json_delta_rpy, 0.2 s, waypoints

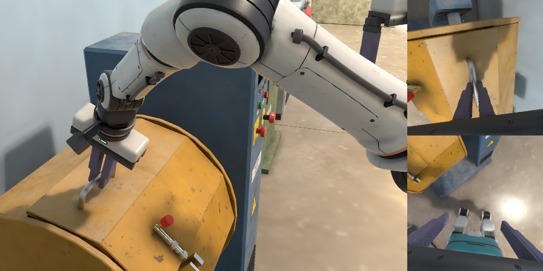R 302 28 1178, 0 0 -100, 0 -100 0, 128. L 522 548 993, 49 11 -86, 64 63 44, 12. Camera -190 678 1430, 80 -41 -44, -46 -89 0

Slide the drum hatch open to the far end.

{"right": {"position": {"x": 1.7, "y": -0.6, "z": -0.6}, "rotation": {"roll": 0.0, "pitch": 0.1, "yaw": 0.0}}, "left": {"position": {"x": 26.3, "y": -26.2, "z": 0.0}, "rotation": {"roll": -0.2, "pitch": -0.1, "yaw": -0.2}, "grip": 0.00}}
